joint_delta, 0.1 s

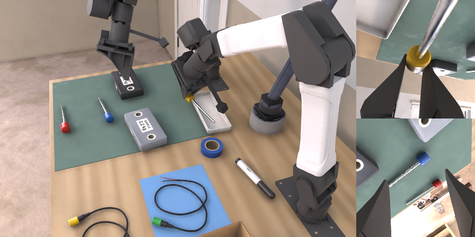R joints 5 0 107 52 73 23, 372 -207 125, 33 32 -89, 19 90 40, 75. L joints 69 14 105 23 85 -5, 211 -119 74, 15 -61 -78, 97 25 -1, 24. Camera 469 586 624, -23 -72 -65, -95 31 0

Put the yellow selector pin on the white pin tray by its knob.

L545500501503469456490
